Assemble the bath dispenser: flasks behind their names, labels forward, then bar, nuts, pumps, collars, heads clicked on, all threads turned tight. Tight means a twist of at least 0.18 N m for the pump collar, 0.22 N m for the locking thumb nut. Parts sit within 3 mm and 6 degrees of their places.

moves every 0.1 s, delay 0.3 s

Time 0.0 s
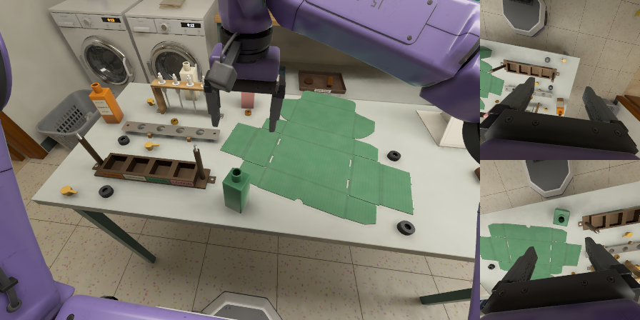C551 R498568325500600500401500513094e570535288 L383536320500600500401500513094e449511278

hold
R500498500 L500498500
R500493500e500493500 L500493500e500493500
R500485500e500485500 L500485500e500485500
R500476499e500476500 L500476500e500477500
R500469499e499471499 L500469499e498472498
R500468499e499470499 L500467499e497471498
R500468500e499470499 L500468499e497471498
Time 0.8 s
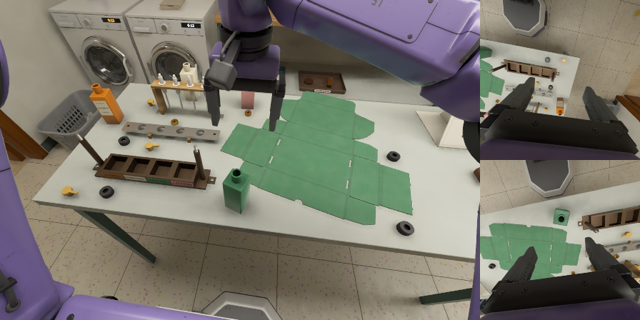C551 R498567325500600500401500513094e570534288 L383535320500600500401500513094e449511277

R500471500e499472499 L500471500e499472499
R500472501e500472500 L500473501e500473500
R500474500e500473500 L501474500e501473500
R500473500e500473500 L500473500e500473500
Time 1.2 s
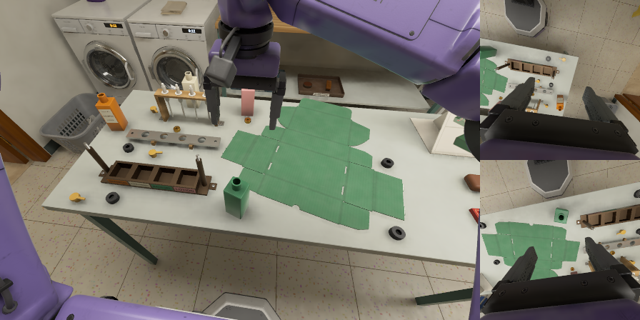C551 R498566325500600500401500513094e570535288 L383534320500600500401500513094e448511277

R500473500e500473500 L500473500e500473500
R501473500e501473500 L500473500e500473500
R500474500e501474500 L500474500e501473500
R500477500e502475501 L500477500e503474502
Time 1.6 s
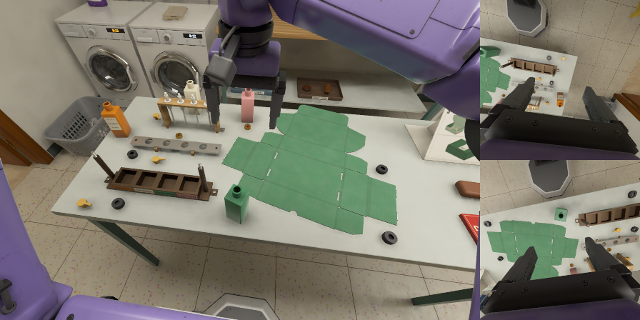C551 R498566325500600500401500513094e570534287 L383534320500600500401500513094e448511277

R500483500e502480502 L500482500e504478503
hold
hold
hold
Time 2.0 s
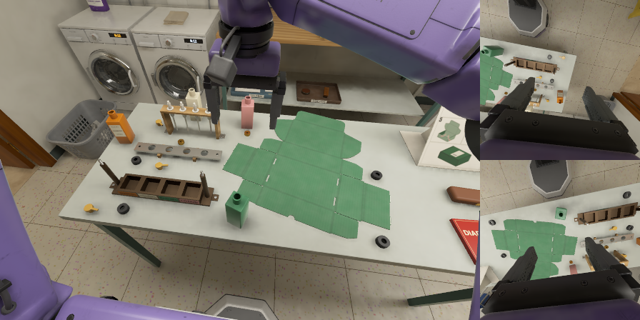C551 R498566325500600500401500513094e570533288 L383534320500600500401500513094e448510277

R500499500
hold
hold
R513503499500502500500
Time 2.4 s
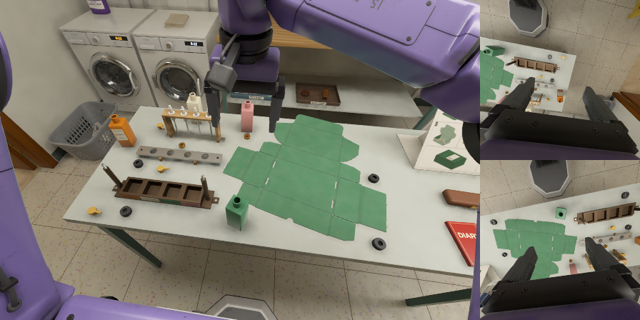C551 R498568325500600500401500513094e570535288 L383536320500600500401500513094e449512278

R529508499500505500500
R552514498500509500500
R569519498500512500500
R581522497500514500500
